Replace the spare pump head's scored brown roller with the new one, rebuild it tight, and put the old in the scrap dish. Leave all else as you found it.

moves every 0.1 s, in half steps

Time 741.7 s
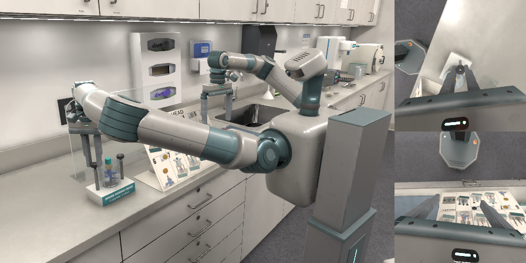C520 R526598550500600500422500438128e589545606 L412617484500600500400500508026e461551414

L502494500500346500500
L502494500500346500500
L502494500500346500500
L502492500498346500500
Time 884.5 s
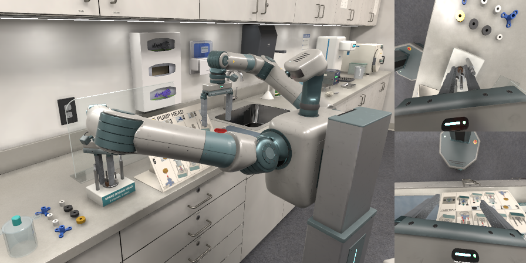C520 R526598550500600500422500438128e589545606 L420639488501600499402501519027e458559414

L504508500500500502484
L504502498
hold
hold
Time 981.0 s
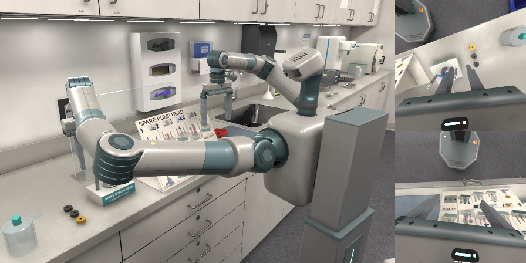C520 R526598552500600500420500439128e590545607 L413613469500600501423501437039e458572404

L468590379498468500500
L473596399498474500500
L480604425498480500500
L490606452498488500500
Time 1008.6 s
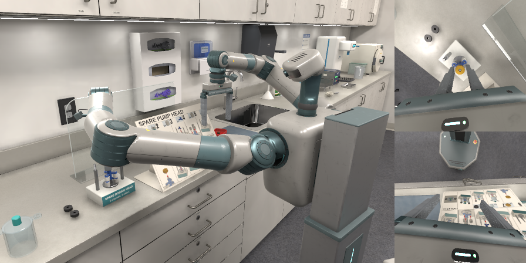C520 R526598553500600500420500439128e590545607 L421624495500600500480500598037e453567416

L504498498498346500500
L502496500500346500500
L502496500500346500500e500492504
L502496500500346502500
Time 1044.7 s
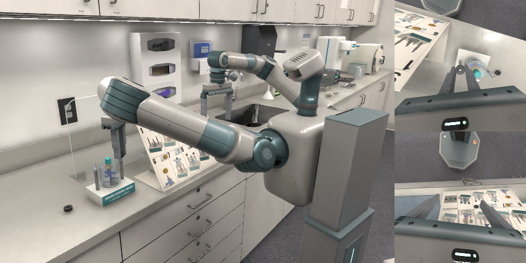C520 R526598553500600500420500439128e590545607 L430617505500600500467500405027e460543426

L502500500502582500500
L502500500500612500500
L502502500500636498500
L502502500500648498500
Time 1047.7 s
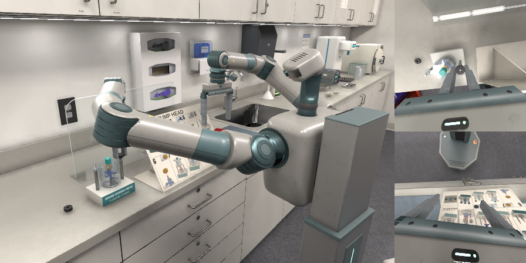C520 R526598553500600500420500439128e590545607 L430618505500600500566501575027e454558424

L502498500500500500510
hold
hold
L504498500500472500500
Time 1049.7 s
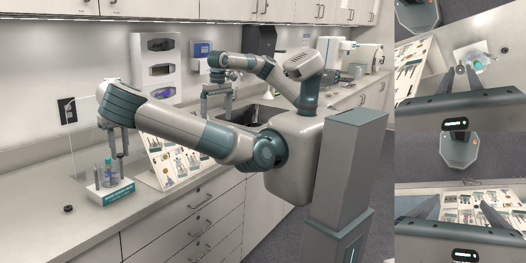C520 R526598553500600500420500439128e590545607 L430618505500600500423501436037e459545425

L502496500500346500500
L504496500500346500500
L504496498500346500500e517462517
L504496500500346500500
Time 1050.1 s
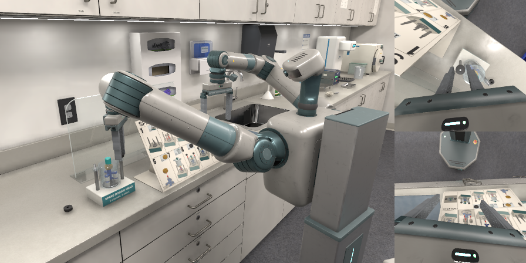C520 R526598553500600500420500439128e590545607 L430618505500600500506500400037e462539427

L502496500500346500500
L502498500500346500500
L502496500500348502500
L504496500500348502500
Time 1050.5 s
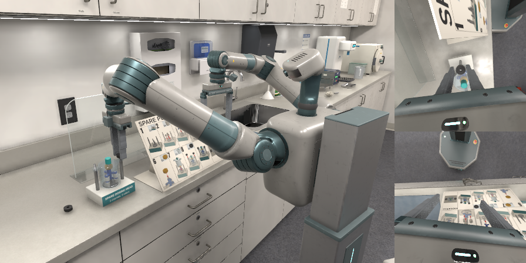C520 R526598553500600500420500439128e590545607 L430618505500600500578500437037e466531430

L504496498500348500500
L504496498500374500500
L502496498500420500500
hold
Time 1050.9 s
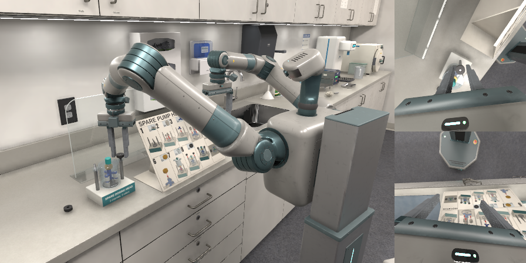C520 R526598553500600500420500439128e590545607 L430618505500600500600500495037e471524435

L502498500500488500485
L502498500500496500500
hold
hold
hold
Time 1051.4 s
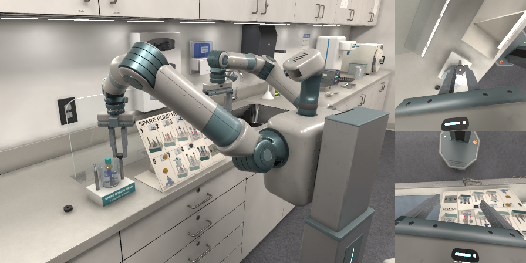C520 R526598553500600500420500439128e590545607 L430618505500600500600500499028e471523435

L502498500500530502490
L502498500500574502500
L502498500500616500500
L502498500500640500500
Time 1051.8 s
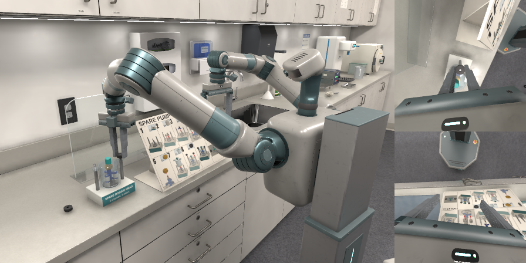C520 R526598553500600500420500439128e590545607 L430618505500600500592500461027e469526433

L502498500502650500500
L502498500502654500500
L502498500502654500500
L502498500500654500500
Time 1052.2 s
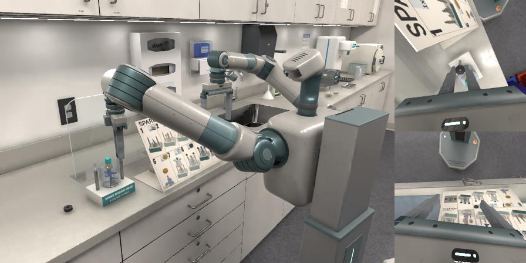C520 R526598553500600500420500439128e590545607 L430618505500600500534500406027e464535428

L502498500500654500500
L502498500500654500500
L502498500502654500500
L502498500500654500500
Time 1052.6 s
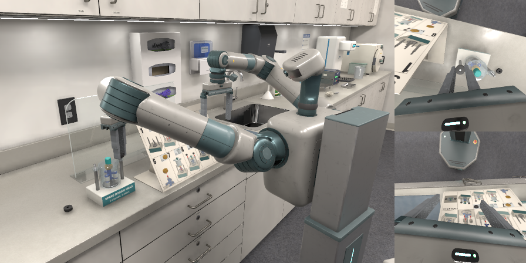C520 R526598553500600500420500439128e590545607 L430618505500600500463500407027e460542426

L502498500500654500500
L502498500500654498500
L502498500500654498500
L502498500500654498500
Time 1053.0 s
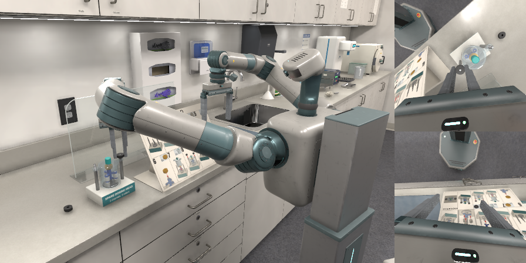C520 R526598553500600500420500439128e590545607 L430618505500600500403500475027e458547425

L502498500500654498500
L502498500502654498500
L504498500502654498500e486530501
L504498500500654498500
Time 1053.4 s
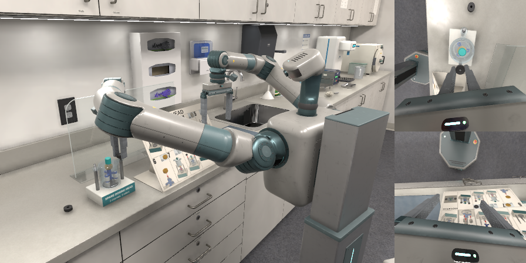C520 R526598553500600500420500439128e590545607 L430618505500600500411500546027e456551424

L504498500500654500500
L504498500500654500500
L504500500500654500500
L504500500500654500500e490522504
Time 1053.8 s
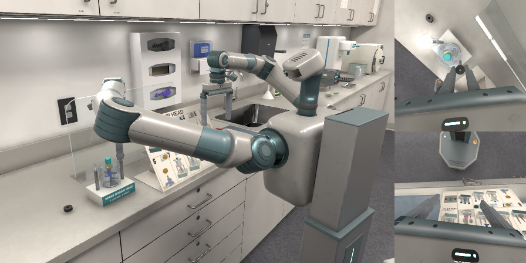C520 R526598553500600500420500439128e590545607 L430618505500600500484500599027e455555424

L504500500500654500500
L504500500500654500500
L504500500500624500500
L504500500500580500500
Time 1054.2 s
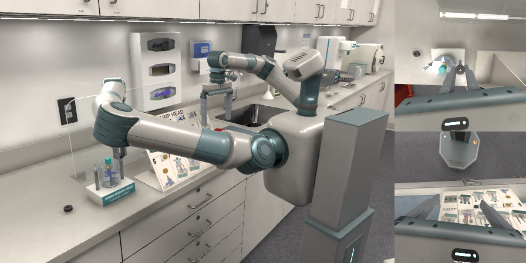C520 R526598553500600500420500439128e590545607 L430618505499600500557500582027e454557424

hold
hold
hold
hold
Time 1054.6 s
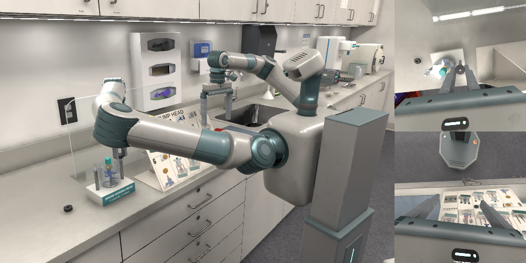C520 R526598553500600500420500439128e590545607 L430618505499600500566500575027e454558424

L504498500500500500510
hold
hold
L502498500500470500500
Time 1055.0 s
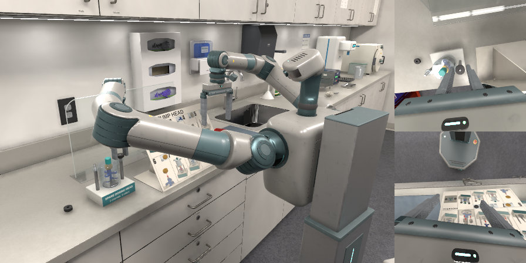C520 R526598553500600500420500439128e590545607 L430618505500600500566500575037e454558424

L502498500500426500500e500496504
L502498500500384500500
L504498498500360500500
L504496498500350500500
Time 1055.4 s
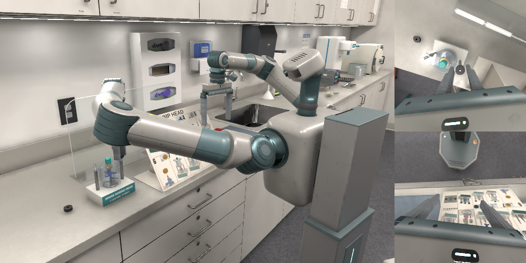C520 R526598553500600500420500439128e590545607 L430618505500600500523500597037e454557424

L504496500500348500500e504484506
L504496500500346500500
L502496500498346500500
L502496500498346500500
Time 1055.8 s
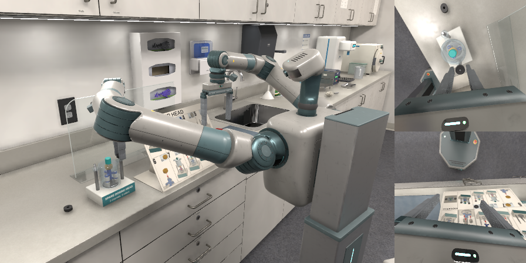C520 R526598553500600500420500439128e590545607 L430618505500600500444500583037e455554424

L502498500498346500500e506480508
L504498500500346502500
L504498498500346502500
L504498498500346500500
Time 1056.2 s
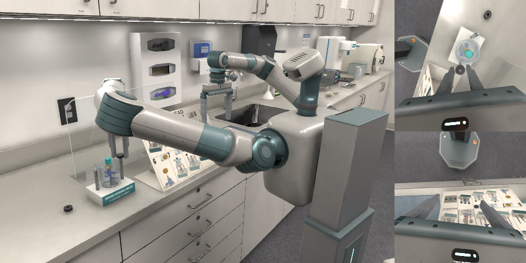C520 R526598553500600500420500439128e590545607 L430618505500600500400500503037e457550424

L504496500500346500500
L504496500500346500500
L502496500500346500500e511470512
L502496500500346500500
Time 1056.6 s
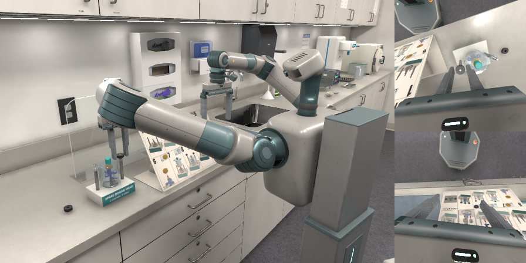C520 R526598553500600500420500439128e590545607 L430618505500600500423500436037e459545425

L502496500500348500500
L502498498500348500500
L504498500500346500500
L504496500500346500500
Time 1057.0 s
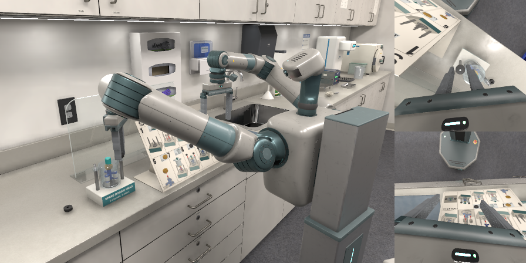C520 R526598553500600500420500439128e590545607 L430618505500600500506500400037e461540426

L504496500500346500500
L502496498500346502500e523456525
L502498498500346502500
L502498498500346500500
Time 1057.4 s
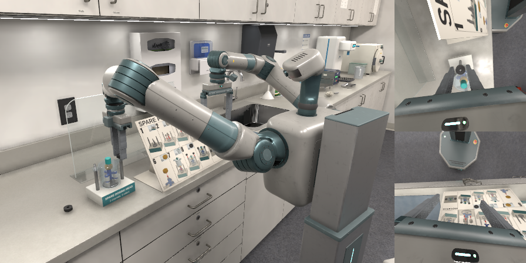C520 R526598553500600500420500439128e590545607 L430618505500600500578500437037e466532429

L504496500500348500500
L502496500500376500500
L502496500500420502500
hold
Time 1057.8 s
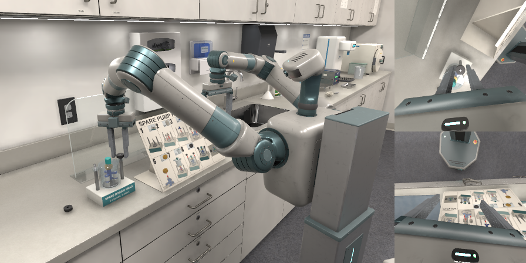C520 R526598553500600500420500439128e590545607 L430618505500600500600500495037e470525434

L504498498500488500484
hold
L502498500500500500500
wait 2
L502498500500528500490
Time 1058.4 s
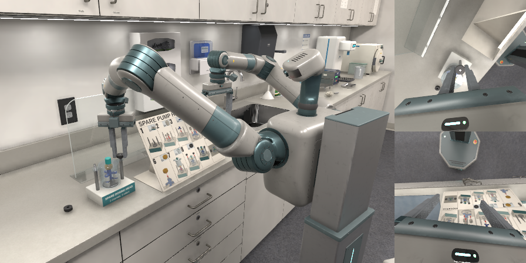C520 R526598553500600500420500439128e590545607 L430618505500600500600500498028e471524434

L502498500500574500500
L502498500500616500500
L502498500500640500500
L502498500500650500500
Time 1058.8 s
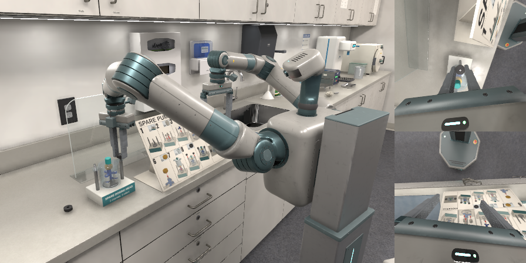C520 R526598553500600500420500439128e590545607 L430618505500600500588500452028e467530431

L502498500500654500500
L502498500500654500500
L502498500500654500500
L502498500500654500500
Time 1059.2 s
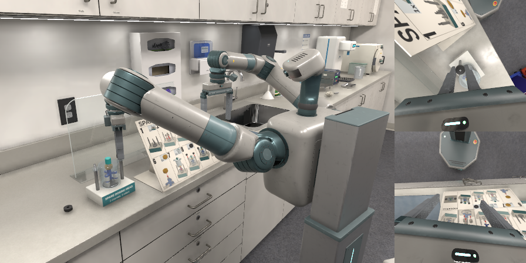C520 R526598553500600500420500439128e590545607 L430618505500600500534500406028e462538427

L502498500500654500500
L502498500500656500500
L502498500500656500500
L502498500500656500500
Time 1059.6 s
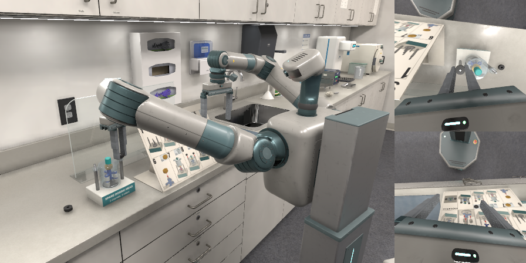C520 R526598553500600500420500439128e590545607 L430618505500600500444500417028e459545425

L502498500500654500500
L502498500500654500500
L502498500500654500500
L504498500500654500500
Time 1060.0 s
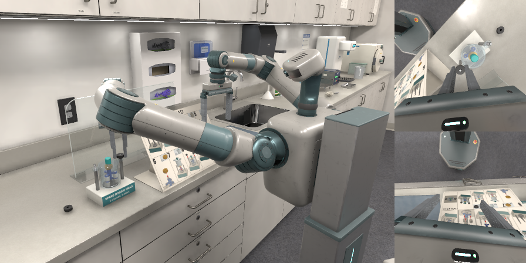C520 R526598553500600500420500439128e590545607 L430618505500600500403500475028e457549424

L504498500500654500500e486528503
L504498500500654500500
L504498500500654500500
L504498500500654500500
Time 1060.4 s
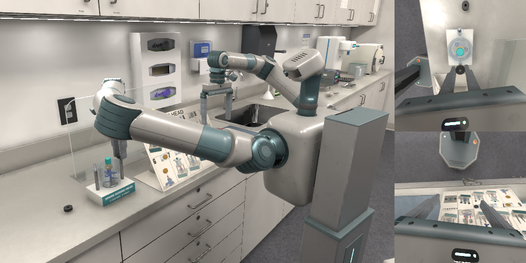C520 R526598553500600500420500439128e590545607 L430618505500600500423500563028e456553424

L504498500500654500500
L504498500500654500500e490522504
L504498500500654500500
L504498500500654500500
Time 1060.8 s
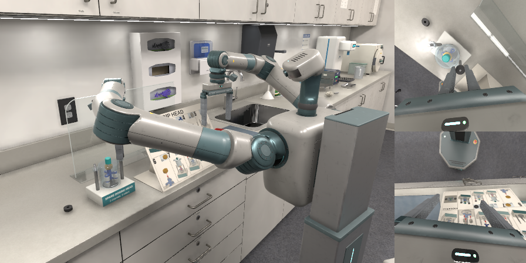C520 R526598553500600500420500439128e590545607 L430618505500600500495500600028e454556424

L504498500500654500500
L504498500500624500500
L504498500500580500500
hold
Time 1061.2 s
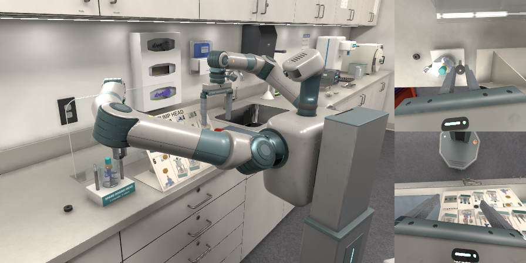C520 R526598553500600500420500439128e590545607 L430618505500600500561500579028e454558424

hold
hold
hold
L504498500500500500510
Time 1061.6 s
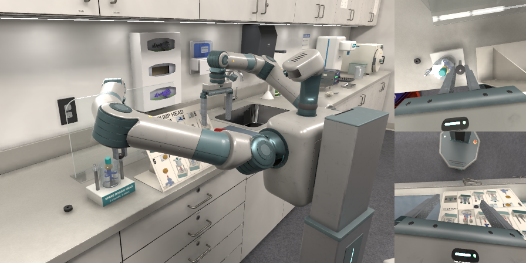C520 R526598553500600500420500439128e590545607 L430618505500600500566500575028e454558424

L504498500500500500509
hold
L502498498500472500500
L502498498500426500500e498498506
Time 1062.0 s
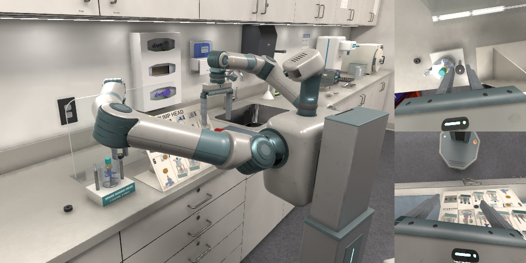C520 R526598553500600500420500439128e590545607 L430618505500600500565500576037e454558424

L502496500500384500500
L504496500500360500500
L504496500500350500500
L504498498498348500500e504484506
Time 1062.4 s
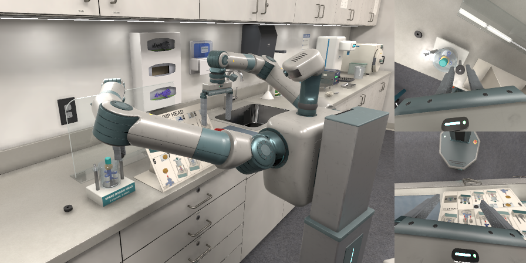C520 R526598553500600500420500439128e590545607 L430618505500600500503500600037e454556424

L502498500498346500500
L502498500498346500500
L502496500500346502500
L504496500500346502500
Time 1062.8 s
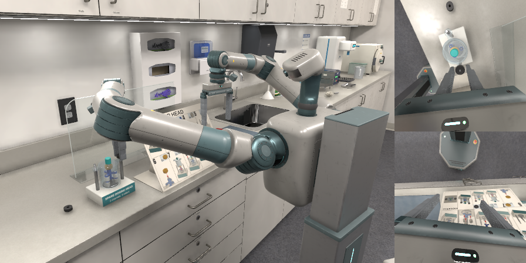C520 R526598553500600500420500439128e590545607 L430619505501600500435501576037e455553424

L504496500500346502500e506482506
L504496498500346500500
L502498498500346500500
L502498500500346500500
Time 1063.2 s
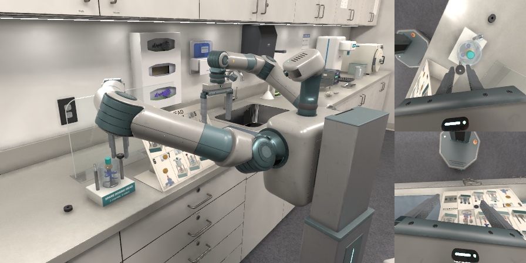C520 R526598553500600500420500439128e590545607 L430618505500600500400500493037e457550424

L504498500500346500500
L504496500500348500500
L504496500500348500500
L504496500500346500500e513468511
